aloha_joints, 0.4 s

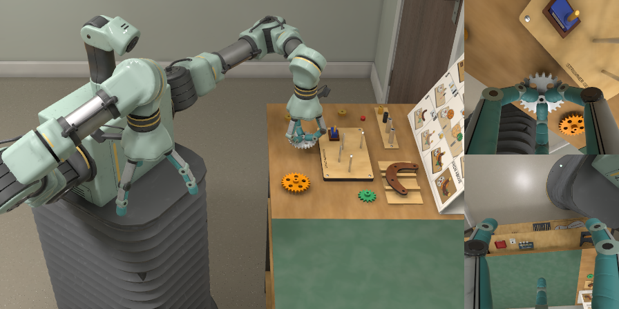R joints 141 40 -92 104 -96 139 109, 333 -189 311, 0 0 -100, 0 100 0, 142, tips 0 -82 147, 71 41 147, -71 41 147. L joints 109 85 -94 127 -124 125 20, 321 413 44, 0 0 -100, 93 36 0, 11, tips 0 14 132, 12 -7 132, -11 -6 132. Torso joints 244. Base. Camera 1038 -872 1163, -47 63 -63, 81 59 -1
[1.898, 1.484, -1.642, 2.225, -2.157, 2.180, 0.356, 0.08, 0.000, 0.014, 0.132, 0.012, -0.007, 0.132, -0.011, -0.006, 0.132, 2.466, 0.695, -1.611, 1.817, -1.671, 2.419, 1.895, 1.00, 0.000, -0.082, 0.147, 0.071, 0.041, 0.147, -0.071, 0.041, 0.147, 0.244, 0.000, 0.000, 0.000]

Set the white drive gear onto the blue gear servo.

[1.994, 1.457, -1.679, 1.870, -2.310, 2.354, -0.120, 0.00, 0.000, 0.011, 0.130, 0.008, -0.004, 0.130, -0.006, -0.005, 0.130, 2.465, 0.695, -1.611, 1.818, -1.671, 2.419, 1.895, 1.00, 0.000, -0.082, 0.147, 0.071, 0.041, 0.147, -0.071, 0.041, 0.147, 0.244, 0.000, 0.000, 0.000]
